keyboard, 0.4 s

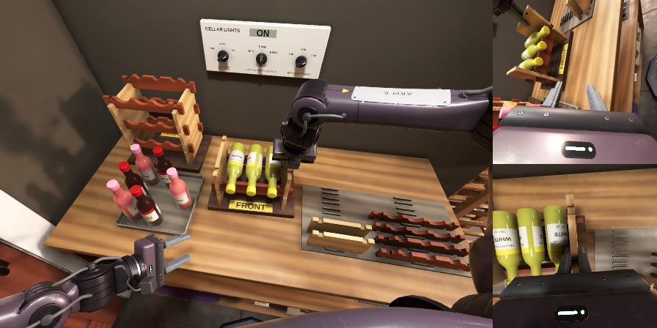R 131 536 447, 4 94 33, 99 0 -11, 11. L -161 602 213, 63 54 55, -1 72 -69, 47. Base. Head -12 50. Camera 725, 0 77 64, 100 0 0

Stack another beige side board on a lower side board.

R> f13 x11
